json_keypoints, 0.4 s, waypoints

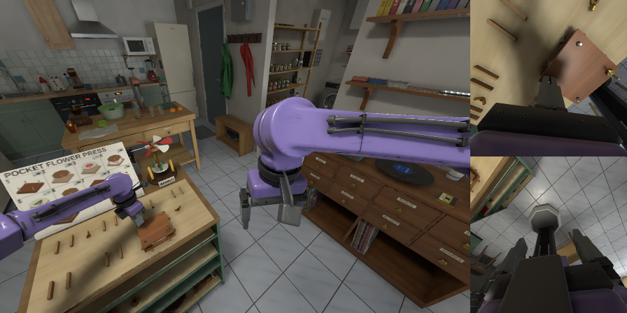R 339 -114 1227, 0 0 -100, 0 -100 0, 94. L 583 324 939, 0 0 -100, -58 -81 0, 2. Camera 137 -12 1537, 81 -11 -57, -14 -99 0
{"right": {"points": [339.2, -114.2, 1347.0, 339.3, -57.1, 1227.1, 339.4, -171.1, 1227.0]}, "left": {"points": [583.6, 324.2, 1058.6, 576.7, 315.0, 938.7, 589.8, 333.1, 938.6]}}

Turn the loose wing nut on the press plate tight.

{"right": {"points": [339.8, -114.0, 1346.8, 340.0, -56.9, 1226.9, 339.8, -170.9, 1226.8]}, "left": {"points": [583.8, 324.4, 1058.5, 566.6, 297.8, 938.6, 600.1, 350.4, 938.4]}}
